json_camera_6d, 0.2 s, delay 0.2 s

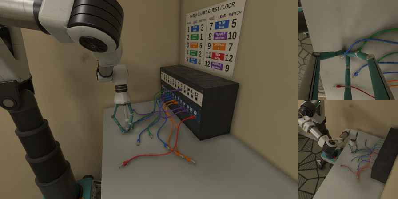R -116 158 735, 9 97 22, 98 -4 -19, 7, tips 0 -21 198, 4 1 199, -4 0 200. Base. Camera 1262, -6 -92 -40
{"arm": {"position": [-0.116, 0.158, 0.735], "rotation": [0.171, -0.233, 0.957, 0.982, -0.044, -0.186], "gripper": 0.007, "thumb": [0.000, -0.021, 0.198], "index": [0.004, 0.001, 0.199], "middle": [-0.004, 0.000, 0.200]}, "base": [0.000, 0.000, 0.000]}

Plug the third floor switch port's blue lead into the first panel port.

{"arm": {"position": [-0.118, 0.128, 0.731], "rotation": [0.116, -0.220, 0.969, 0.989, -0.068, -0.134], "gripper": 0.013, "thumb": [0.000, -0.013, 0.196], "index": [-0.010, -0.006, 0.193], "middle": [0.011, -0.006, 0.194]}, "base": [0.000, 0.000, 0.000]}
